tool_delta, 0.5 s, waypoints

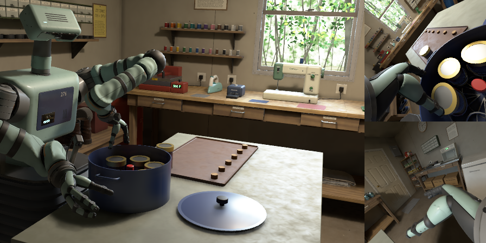R -158 364 778, 93 34 -16, -17 0 -98, 81, tips 13 -10 103, 20 86 105, 5 88 105. L -211 404 1351, 0 100 0, -46 0 -89, 81, tips 13 11 103, 19 -85 106, 6 -89 105. Base. Camera 571, 1 23 97, 100 -5 0

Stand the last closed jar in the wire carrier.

R501499500t500499500i500502500m500500500 L529371495501500461500t500500500i500498499m500500500 B500500500
